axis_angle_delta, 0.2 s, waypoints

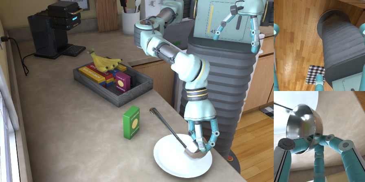R 688 1 117, 38 30 -88, 49 74 46, 0, tips 0 -10 145, 5 2 145, -5 2 145. L 373 54 353, 0 0 -100, 0 -100 0, 142, tips 0 82 147, 71 -41 147, -71 -41 147. Camera 1266 -15 669, -79 -27 -54, -33 94 0

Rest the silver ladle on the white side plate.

right position: 0.9 0.1 -0.5; rotation: -0.46 -0.55 -0.70 1.2; gripper: 3.5; thumb: 0.0 2.6 -1.7; index: -3.1 -1.7 -3.1; middle: 3.1 -1.7 -3.0
left position: 0.0 -0.1 0.0; rotation: -0.28 -0.96 -0.05 0.1
